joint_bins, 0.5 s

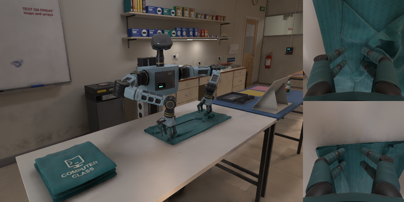R joints 88 54 -103 102 -88 82 41, 439 -241 811, -15 -1 -99, -98 -11 15, 33, tips 19 -25 131, 19 25 131, -19 25 131, -19 -25 131. L joints 98 69 -116 129 -85 80 63, 303 237 821, -27 -3 -96, 96 10 -27, 33, tips 18 25 131, 19 -25 131, -19 -25 131, -19 25 131. Torso joints 629. Base. Camera 1314 -923 1346, -80 53 -27, 56 83 -3

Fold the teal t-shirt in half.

128 134 127 140 131 135 133 77 128 128 128 128 128 128 128 128 128 128 128 128 124 135 126 141 134 133 134 77 128 128 128 128 128 128 128 128 128 128 128 128 128 128 128 128
